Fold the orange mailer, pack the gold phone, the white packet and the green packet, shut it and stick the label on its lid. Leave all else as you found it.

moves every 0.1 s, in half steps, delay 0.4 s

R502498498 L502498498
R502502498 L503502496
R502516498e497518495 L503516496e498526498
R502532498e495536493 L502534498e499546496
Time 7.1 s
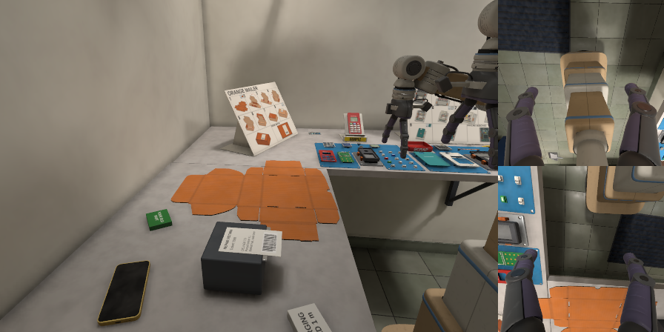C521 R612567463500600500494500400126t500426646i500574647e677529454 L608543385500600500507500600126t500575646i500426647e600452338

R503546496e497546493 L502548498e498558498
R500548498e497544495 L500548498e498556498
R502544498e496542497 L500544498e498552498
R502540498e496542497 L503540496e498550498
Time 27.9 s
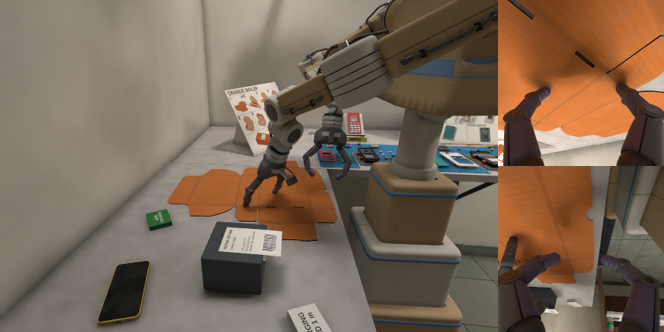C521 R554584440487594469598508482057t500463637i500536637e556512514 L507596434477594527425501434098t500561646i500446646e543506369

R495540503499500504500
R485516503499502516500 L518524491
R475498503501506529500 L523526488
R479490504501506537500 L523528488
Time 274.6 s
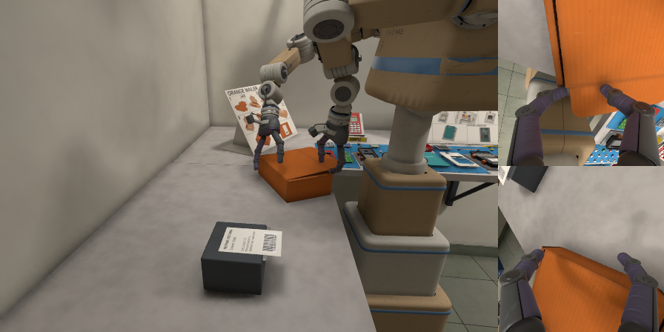C521 R512578454494581442447546571111t500436646i500564647e547495534 L559578451496598521465479591048t500536645i500472644e537479399

L504508499i500473503
L505508497t500501500i500472502
L503506496i500471501
L503504496i500470501
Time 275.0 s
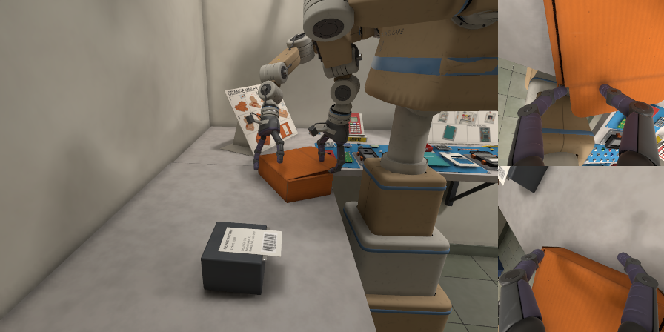C521 R512578454494581442447546571111t500436646i500564647e547495534 L558578451496598521465479591047t500536646i500471647e537478399

Lt500501500i500469500
L503502494t500502500i500469500
Li500469499
hold
Li500496499
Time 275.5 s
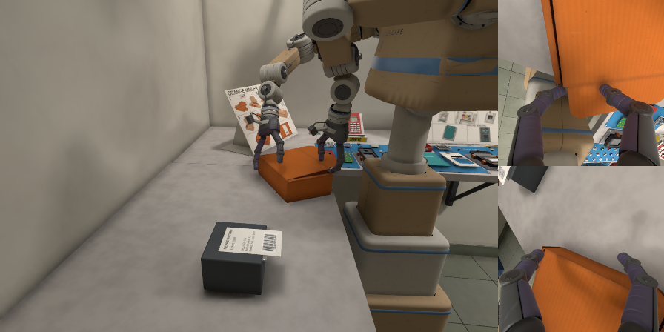C521 R512578454494581442447546571111t500436646i500564647e547495534 L558577452496597522465478591050t500536646i500469647e537478399

Li500518499
Lt500499500i500522500
Li500516499
hold
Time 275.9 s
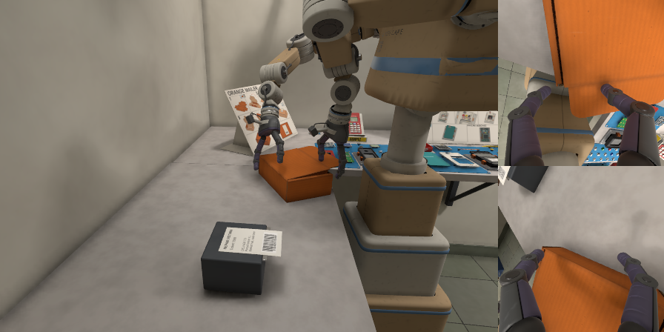C521 R512578454494581442447546571111t500436646i500564647e547495534 L559578451496597522465478591079t500538646i500442648e537479398

Li500500499
L504500501502494502500t500494499i500507499
L507502503501486506500t500490498i500513498
L509504504501482506500t500487498i500518497
